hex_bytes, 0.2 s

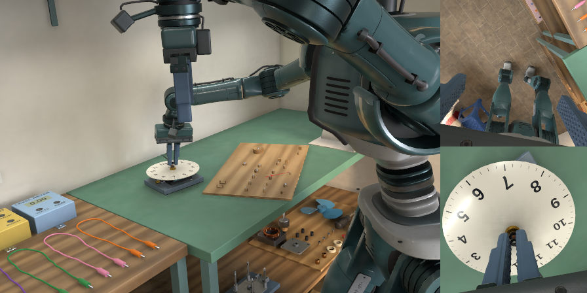R -178 492 1342, -13 98 13, -96 -9 -28, 8. L -63 161 694, 0 100 0, -3 0 100, 110. Base. Camera 571, -2 32 95, 100 5 0

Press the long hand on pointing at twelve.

8037FE8087FD8037E1FFF800800800800800800000800800800
